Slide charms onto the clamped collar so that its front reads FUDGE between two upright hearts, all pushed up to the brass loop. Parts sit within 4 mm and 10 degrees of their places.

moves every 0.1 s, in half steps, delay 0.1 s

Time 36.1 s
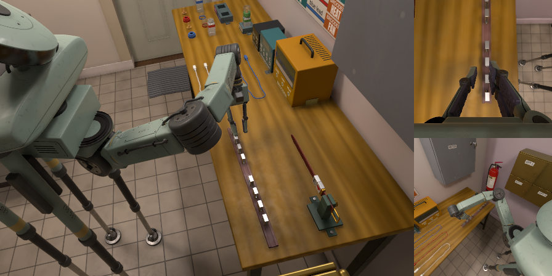C548 R509685423509588454402501481025e481619364

R489518511
R496510505
R499506502
hold
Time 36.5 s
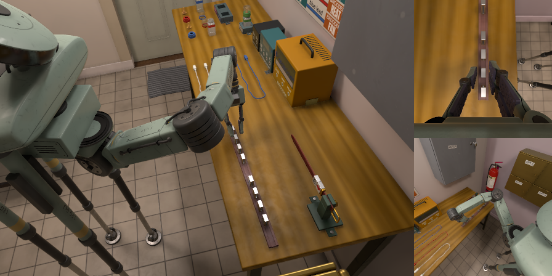C548 R507689426509588454402500481025e483621366

R500500500
hold
R500502500
R500514500
R499526502
R499532502
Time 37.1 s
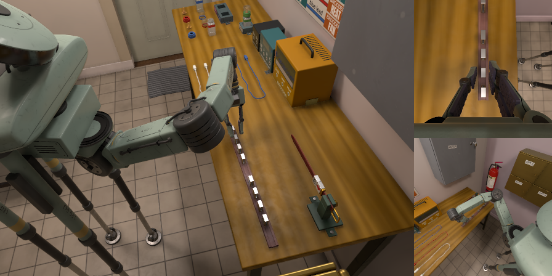C548 R507690426508589454402500481025e483621366

R500530500500498500475e509520499
R499522497
R501512498
R500504500
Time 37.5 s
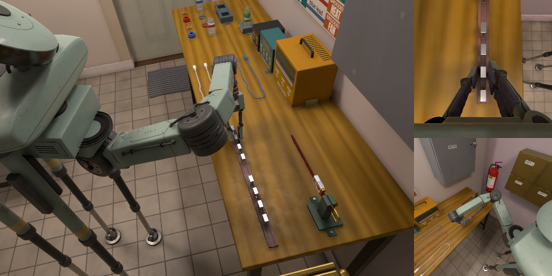C548 R507696426509589454402500480019e485625367

hold
hold
hold
hold
